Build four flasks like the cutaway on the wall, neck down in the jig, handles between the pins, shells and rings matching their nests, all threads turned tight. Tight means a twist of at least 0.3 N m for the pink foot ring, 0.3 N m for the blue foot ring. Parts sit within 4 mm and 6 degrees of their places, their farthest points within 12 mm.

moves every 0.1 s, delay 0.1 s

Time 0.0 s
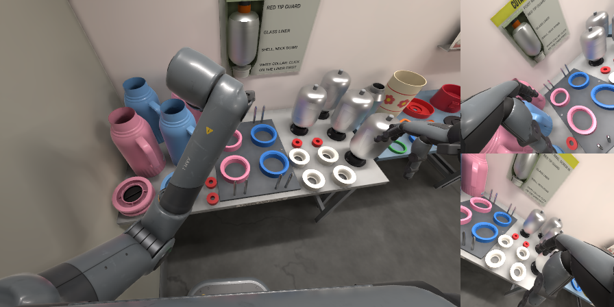C552 R605602327500600500495500600096t517487622i529606624m506607625r482607621e622556213 L488593346501600500504500400096t517513622i529394623m506393625r482393621e454612276

hold
R500498500 L500498500
R500494500e500494500 L500494500e500494500
R500488500e500487500 L500488500e500487499
R499482500e500481500 L500482500e500481499
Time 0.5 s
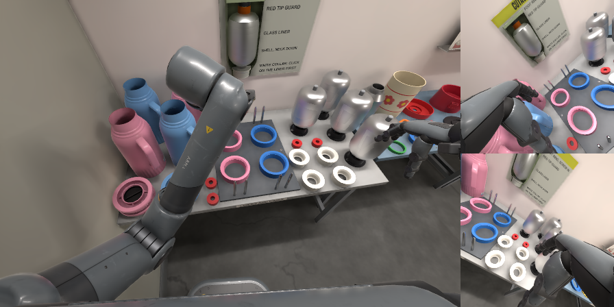C552 R605602327500600500495500600096t517487622i529606624m506607625r482607621e622557213 L488593346501600500504500400096t517513622i529394623m506393625r482393621e454613276

R499477499e500479500 L500477499e500478501
R500473499e500478500 L499473499e501476503
R500474500e500479500 L499474500e501477503
R500477500e500479500 L500477500e501479501
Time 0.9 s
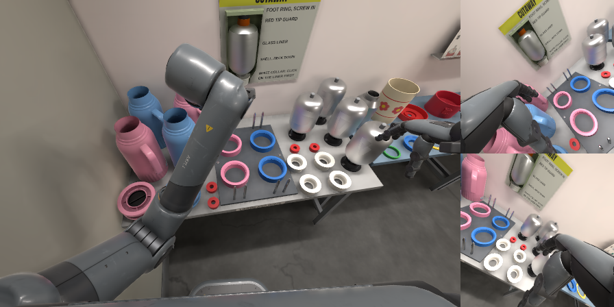C552 R605600327500600500495500600096t517487622i529606624m506607625r482607621e622557213 L488591346501600500504500400096t517513622i529394623m506393625r482393621e455613277

R500481500e500479500 L500481500e500480499
R500481500e500479500 L500481500e499480499
R500479500e500479500 L500480500e499480500
R500478500e500480500 L500479500e500480500
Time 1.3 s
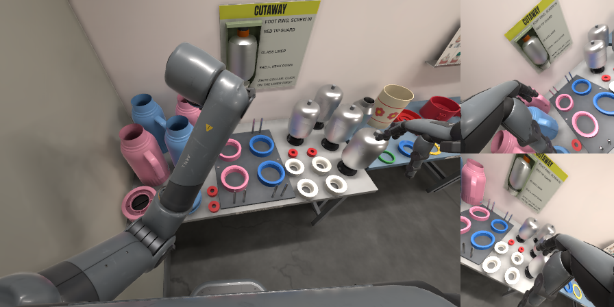C552 R605600327500600500495500600096t517487622i529606624m506607625r482607621e622557213 L488591346501600500504500400096t517513622i529394623m506393625r482393621e455612277

R500479500e500480500 L500479500e501480500
R500480500e500480500 L500480500e500480500
R500481500e500480500 L500481500e499480499
R499480500e500479500 L499480500e499480499
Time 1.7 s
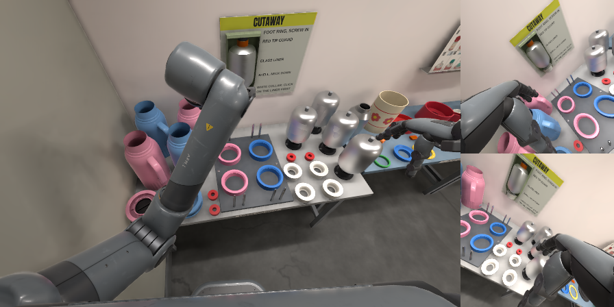C552 R605600327500600500495500600096t517487622i529606624m506607625r482607621e622557213 L488591346501600500504500400096t517513622i529394623m506393625r482393621e455612277

R499479500e500479500 L499479500e500479500
R500479500e500479500 L500479500e500479500
R500481500e500479500 L500481500e500480499
R500485500e500480500 L500485500e499482497
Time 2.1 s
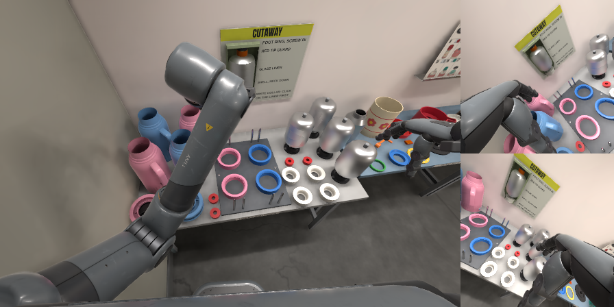C552 R605600327500600501495499600096t517487622i529606624m506607625r482607621e622557213 L488591347501600500504500400096t517513622i529394623m506393625r482393621e455612277

R500490500e500485500 L500490500e498487496
Re500493500
hold
hold
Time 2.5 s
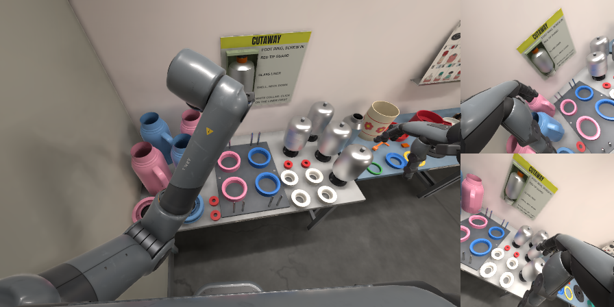C552 R605603327500600500495500600096t517487622i529606623m506607625r482607621e622556214 L488593347501600500504500400096t517513622i529394623m506393625r482393621e454612276

R500499500
hold
B500500499
B500500495
B500500486
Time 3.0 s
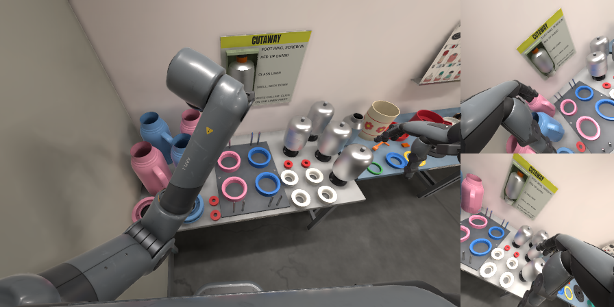C552 R605602327500600500495500600096t517487622i529606623m506607625r482607621e622556213 L488593347501600500504500400096t517513622i529394623m506393625r482393621e454612276

B500500475
R501500499 B500500464
L502499499 B500500456
B500500449
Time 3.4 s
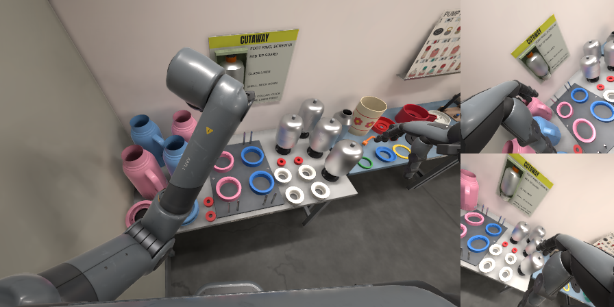C552 R605602327500600500495500600096t517487622i529606623m506607625r482607621e622556213 L488593347501600500504499400096t517513622i529394623m506393625r482393621e455612276

R501499499 B500500442
L500500500 B500500436
R500500499 B500500430
B500500425
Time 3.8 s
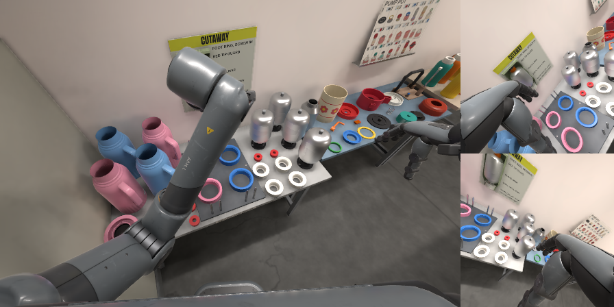C552 R605602327500600500495500600096t517487622i529606623m506607625r482607621e622556213 L488593347501600500504499400096t517513622i529394623m506393625r482393621e455612276

L501499499 B500500421
B500500419
R500499499 B500500418
B500500418
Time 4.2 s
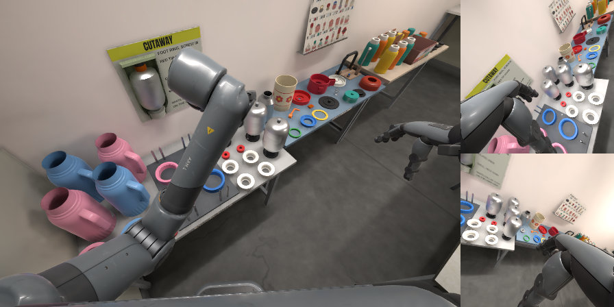C552 R605602327500600500495500600096t517487622i529606623m506607625r482607621e622557213 L489593346501600500504500400096t517513622i529394623m506393625r482393621e455612276

B500500420
B500500422
B500500426
B500500430
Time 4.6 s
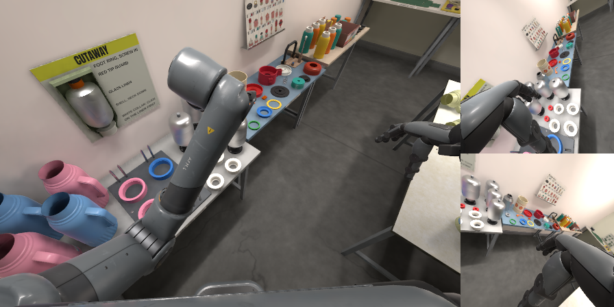C552 R605602327500600500495500600096t517487622i529606623m506607625r482607621e622557213 L489593347501600500504500400096t517513622i529394623m506393625r482393621e455612276

B500500436
B500500443
B500500451
R499500501 L498500500 B500500460
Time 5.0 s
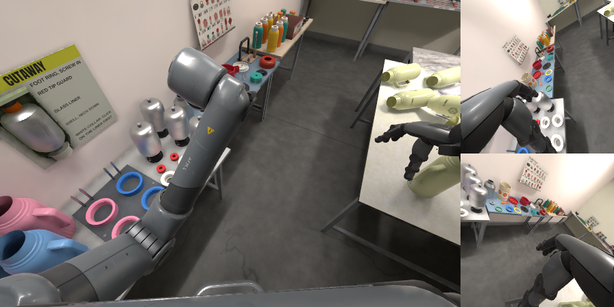C552 R605602327500600500495499600096t517487622i529606623m506607625r482607621e622557213 L489593347501600500504500400096t517513622i529394623m506393625r482393621e454612276

B500500468
B500500477
R498499501 B500500486
L498500500 B501500495
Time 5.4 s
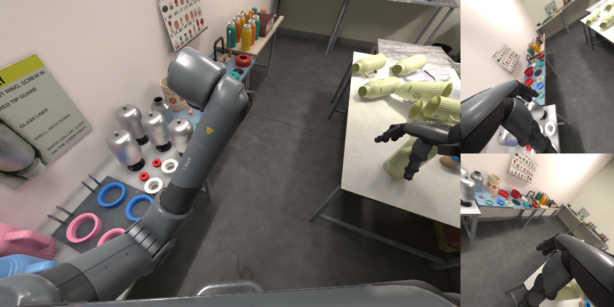C552 R605602327500600501495499600096t517487622i529606623m506607625r482607621e622557213 L488593347501600500504500400096t517513622i529394623m506393625r482393621e454612276

B509500500
B521500501
B534500501
B544500501
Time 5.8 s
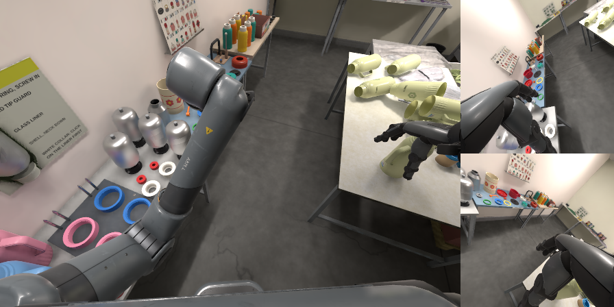C551 R605602328500600501495499600096t517487622i529606623m506607625r482607621e622557216 L488592347501600500504500400096t517513622i529394623m506393625r482393621e454612278

B553500501
B560500500
B563500500
L500500500 B563500500
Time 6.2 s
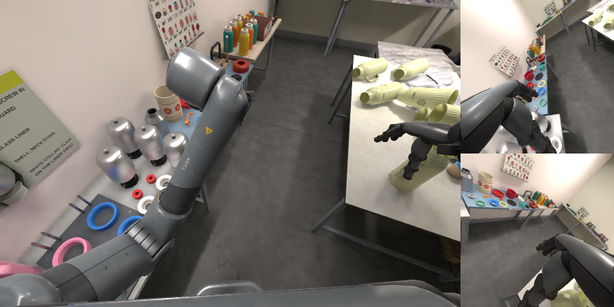C552 R605602327500600501495499600096t517487622i529606623m506607625r482607621e622556213 L488593347501600500504500400096t517513622i529394623m506393625r482393621e454612276

B560500500
B555500500
B547500500
B537500500
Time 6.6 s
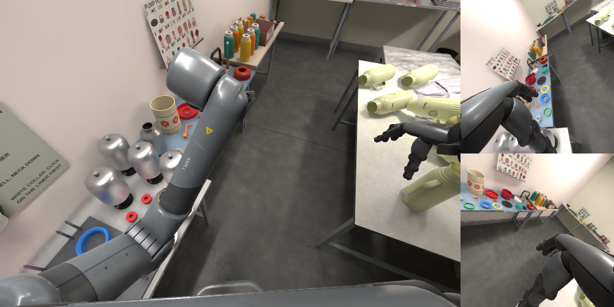C552 R605602327500600500495500600096t517487622i529606623m506607625r482607621e622556212 L488593346501600499504499400096t517513622i529394623m506393625r482393621e454612275

B525500500
B512500500
B503500502
B499500509
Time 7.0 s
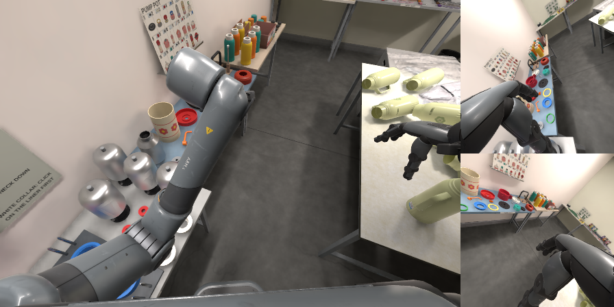C552 R605602327500600500495500600096t517487622i529606623m506607625r482607621e622556212 L488593346501600499504499400096t517513622i529394623m506393625r482393621e455612275

B499500519
R499500501 B500500530
R498501504 L498502503 B501500538
B500500546
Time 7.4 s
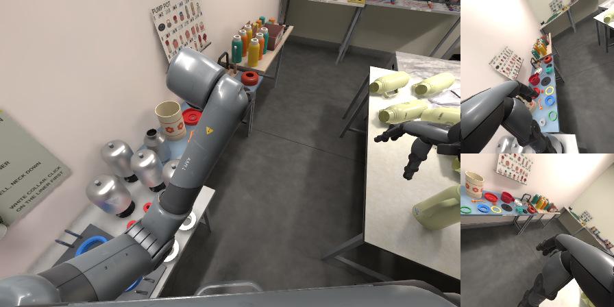C552 R605602327500600501495499600096t517487622i529606623m506607625r482607621e621557214 L488593347501600500504500400096t517513622i529394623m506393625r482393621e454612277

R498500501 L498500500 B500500552
B500500559
B500500564
L499500500 B500500570
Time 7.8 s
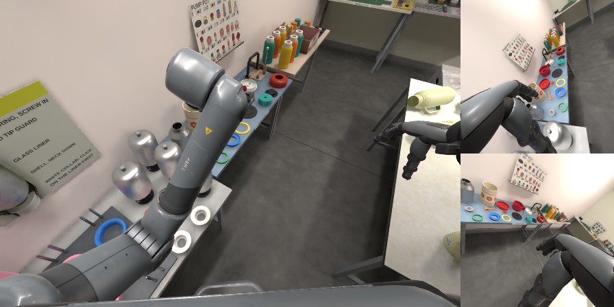C552 R605602327500600500495500600096t517487622i529606623m506607625r482607621e622556214 L488593346501600500504500400096t517513622i529394623m506393625r482393621e454612276

B500500574
R499500501 B500500579
B500500581
R499499500 L499499499 B500500583
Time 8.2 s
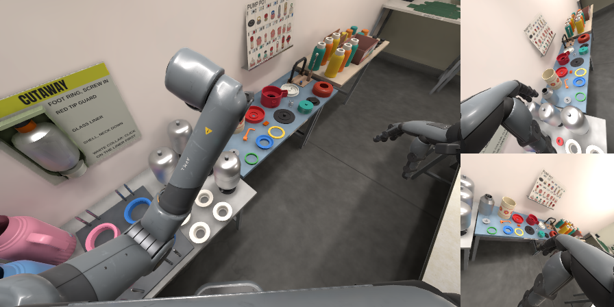C552 R605602327500600500495500600096t517487622i529606623m506607625r482607621e622556213 L488593346501600499504499400096t517513622i529394623m506393625r482393621e454612276

B500500583
B500500582
B500500580
B500500578
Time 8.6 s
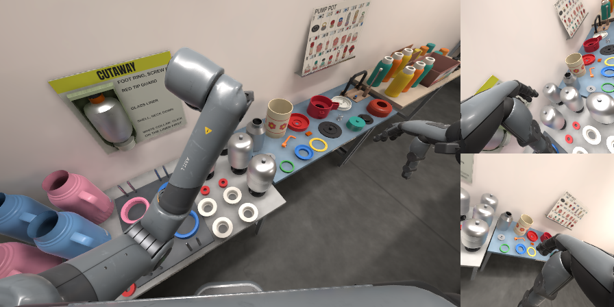C552 R605602328500600500495500600096t517487622i529606623m506607625r482607621e622556214 L488593346501600500504500400096t517513622i529394623m506393625r482393621e454612276

B500500575
B500500570
R500499499 B500500565
B500500558
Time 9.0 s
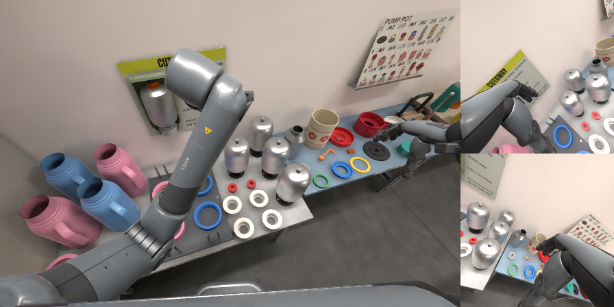C552 R605602328500600500495500600096t517487622i529606623m506607625r482607621e622556214 L488593346501600500504500400096t517513622i529394623m506393625r482393621e454612276

B500500551
B500500544
R501500499 L501500500 B500500536
B500500527
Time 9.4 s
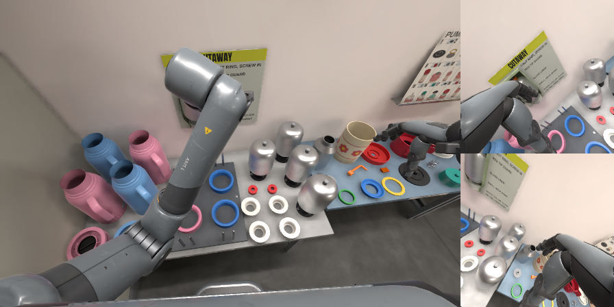C552 R605602327500600500495500600096t517487622i529606623m506607625r482607621e622556214 L488593346501600500504500400096t517513622i529394623m506393625r482393621e454612276

R501500499 B500500518
L501499499 B500500510
R501500498 L502499499
hold
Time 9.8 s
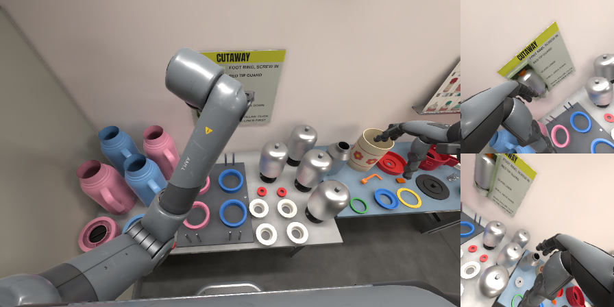C552 R605602327500600500495500600096t517487622i529606623m506607625r482607621e622556214 L488593346501600500504500400096t517513622i529394623m506393625r482393621e455612276

hold
hold
hold
hold
L499502501500501501500
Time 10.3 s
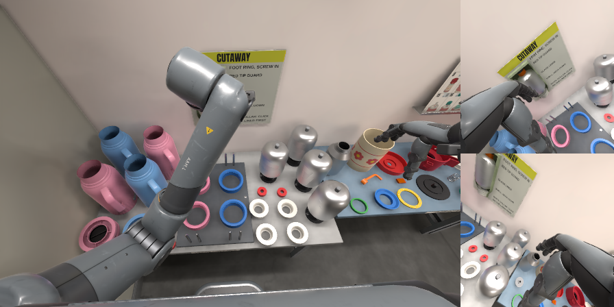C552 R605602327500600500495500600096t517487622i529606623m506607625r482607621e622557213 L488593346501600500504500400096t517513622i529394623m506393625r482393621e455612276

L496508504498504502500
L491517507496508503500e485503500
L484526510495512505500e476504499
L477533513494516506500e470504497
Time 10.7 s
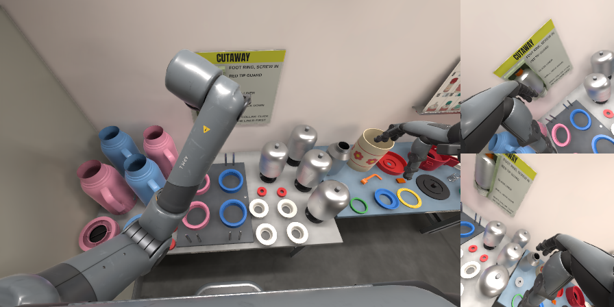C552 R605602327500600501495499600096t517487622i529606623m506607625r482607621e622557214 L486596348498600497498497400096t517513622i529394623m506393625r482393621e451613276

L471539513493520505500e464504496
L465543512492522504500e458502494
L459545510492523503500e453499492
L453544507492523501500e450496489
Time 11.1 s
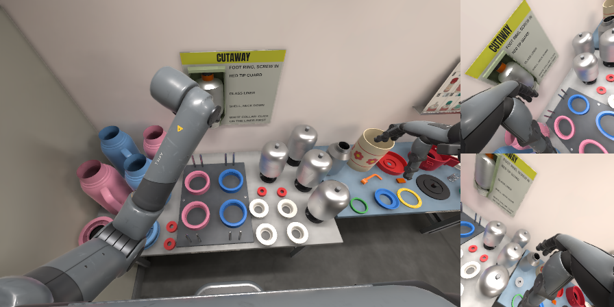C552 R605602327500600500495500600096t517487622i529606623m506607625r482607621e622557213 L474613353487599489470485406096t517513622i529394623m506393625r482393621e436614275

L447541503493523498500e449493487
L444536500494522496500e448489484
L443528498497519494500e449484483
L444519496500517493500e452481482
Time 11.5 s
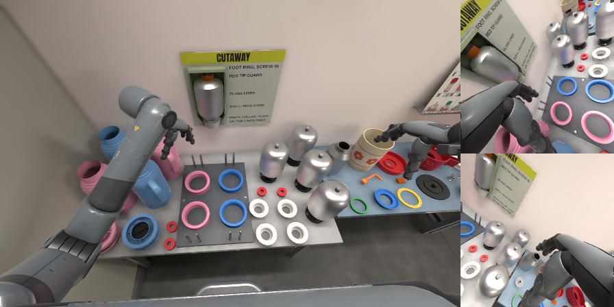C552 R605602327500600500495500600096t517487622i529606623m506607625r482607621e622557213 L453631355483597483440476424096t517513622i529394623m506393625r482393621e414611270

L446511495502514492500e456478481
L451503496503512491500e461476482
L456497496505509492500e467476484
L462493497506507493500e473478485
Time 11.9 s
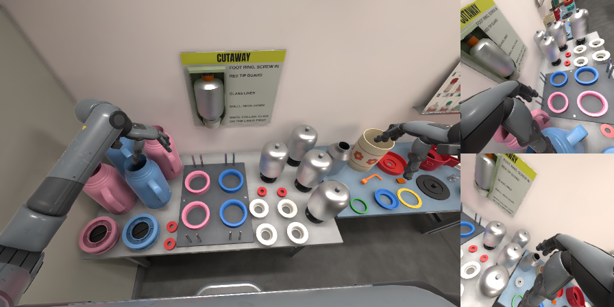C552 R605602327500600501495499600096t517487622i529606623m506607625r482607621e622557213 L430637354491599488422486439096t517513622i529394623m506393625r482393621e395601262

L469491498506505494500e478479488
L476491499505504496500e483482491
L483492500504502497500e489487494
L490495500502501498500e494493496
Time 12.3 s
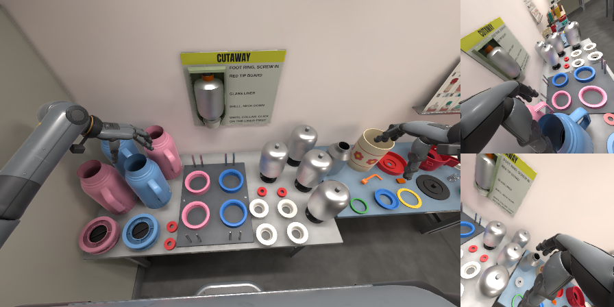C552 R605602327500600500495500600096t517487622i529606623m506607625r482607621e622557213 L416633353499600497416498445096t517513622i529394623m506393625r482393621e385592257

L496498500
hold
hold
L500510500t500496501i500504501m500504500r500505500
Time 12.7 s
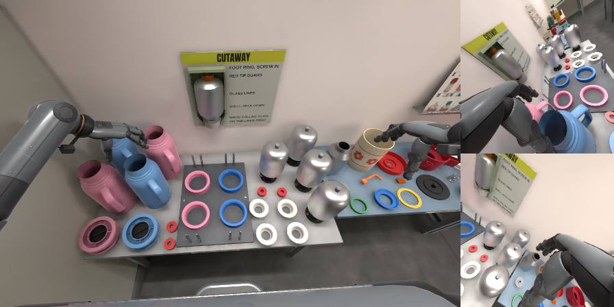C552 R605602327500600500495500600096t517487622i529606623m506607625r482607621e622557213 L413632353501600499416500446096t517513622i529394623m506393625r482393621e383591256

L500520500t500490503i500505502m500503501
L500526499t500499500i500501500m500502500r500502500
L499527499501500501500t500499500i500501500m500502500r500501500
L499528499t500502499
